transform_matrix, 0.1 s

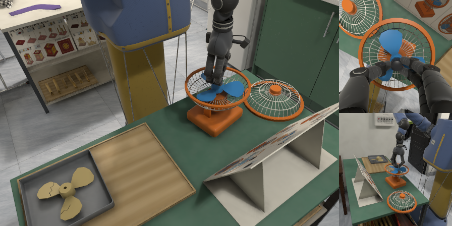R 571 19 203, 0 1 -100, 51 -86 0, 19, tips 0 -21 176, 15 21 177, -15 21 177. Camera 1140 -468 755, -64 32 -70, 50 87 -5
matrix: 0.859 0.513 0.005 0.571 0.513 -0.859 0.008 0.019 0.009 -0.005 -1.000 0.203; gripper: 0.019; thumb: 0.000 -0.021 0.176; index: 0.015 0.021 0.177; middle: -0.015 0.021 0.177

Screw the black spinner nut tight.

matrix: 0.994 0.111 0.007 0.571 0.111 -0.994 0.007 0.018 0.008 -0.006 -1.000 0.203; gripper: 0.005; thumb: 0.000 0.011 0.159; index: 0.015 -0.006 0.166; middle: -0.015 -0.003 0.167
